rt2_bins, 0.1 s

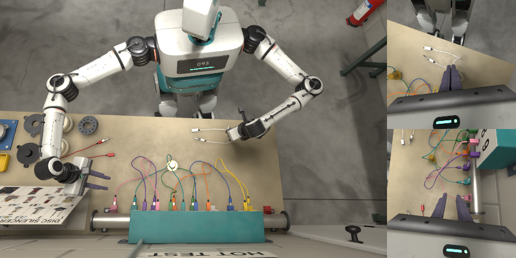R 509 -454 222, 15 40 -90, 94 -33 1, 30. L 360 127 150, -28 -8 -96, -29 96 0, 2. Base. Camera 654 -210 1214, -30 15 -94, 19 98 9

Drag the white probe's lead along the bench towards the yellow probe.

0 128 128 128 128 128 128 196 130 138 116 128 128 127 255 128 128 128
